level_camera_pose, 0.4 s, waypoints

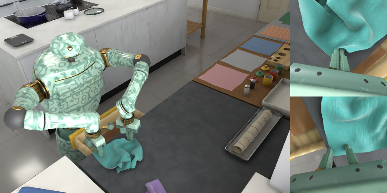R -286 940 830, -1 100 0, 65 0 -76, 35. L -132 926 902, 0 100 0, -92 0 39, 3. Base. Camera 1734, -4 60 80, 100 6 0
R429735458499600500565500424035 L467732475500600500408500539003 B500500500

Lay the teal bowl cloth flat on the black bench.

R428735457499600500565500424032 L467732475500600500408500539006
